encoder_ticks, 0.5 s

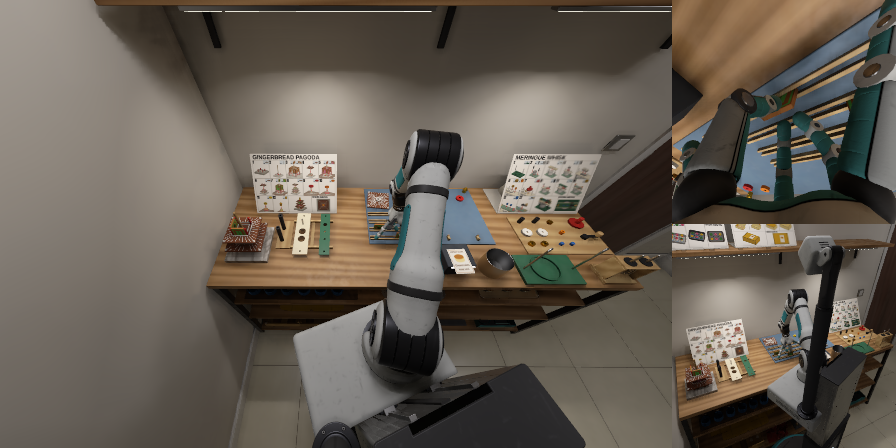R joints 32 50 96 -19 39 4, 489 -334 928, -16 -15 -98, 93 -36 -9, 21, tips 0 -18 146, 111 -36 131, 11 15 147, -11 15 147, -112 -37 129. Torso joints 821. Base. Camera 13 159 1761, 58 -22 -79, -35 -94 0
2417,2612,3143,1829,2489,2089,21,0,-18,146,111,-36,131,11,15,147,-11,15,147,-112,-37,129,821,0,0,2048

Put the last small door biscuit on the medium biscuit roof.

2418,2634,3140,1821,2466,2100,21,0,-18,146,113,-36,129,11,15,147,-11,15,147,-112,-36,130,821,0,0,2048
